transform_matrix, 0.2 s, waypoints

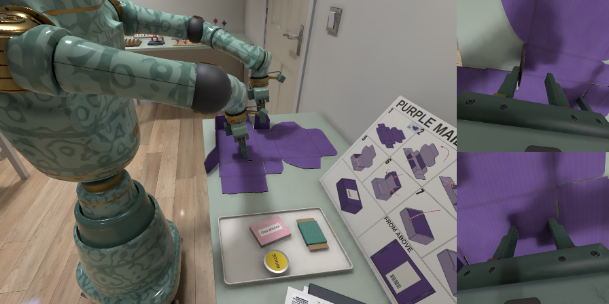R 488 19 16, 20 0 -98, -1 -100 0, 56. L 574 156 67, 9 -12 -99, -4 -99 11, 47. Base. Camera 374 -680 505, 7 81 -58, 100 -9 -1
right matrix: 0.981 -0.007 0.196 0.488 -0.007 -1.000 -0.001 0.019 0.196 0.000 -0.981 0.016; gripper: 0.056
left matrix: 0.995 -0.039 0.093 0.574 -0.028 -0.993 -0.116 0.156 0.096 0.113 -0.989 0.067; gripper: 0.047
base: 0.000 0.000 0.000

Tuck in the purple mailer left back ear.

right matrix: 0.982 -0.005 0.190 0.487 -0.005 -1.000 0.000 0.017 0.190 0.000 -0.982 0.004
left matrix: 0.993 -0.042 0.113 0.574 -0.030 -0.994 -0.108 0.138 0.117 0.104 -0.988 0.061; gripper: 0.039
